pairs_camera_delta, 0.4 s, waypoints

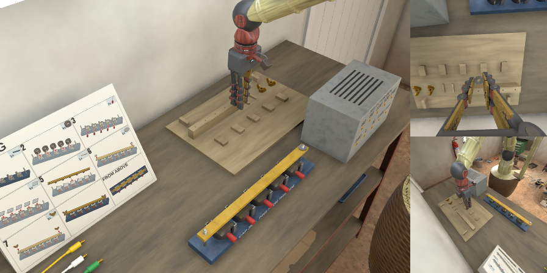R 110 -115 1268, -1 73 68, -70 48 -53, 21. Base. Camera 1740, 0 -74 -67

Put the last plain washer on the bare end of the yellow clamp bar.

position x=-36 y=+100 z=-108 rotation rx=-0.5 ry=-0.1 rz=+0.1 grip=-6 | base forward=+0 left=+0 turn_left=+0.0
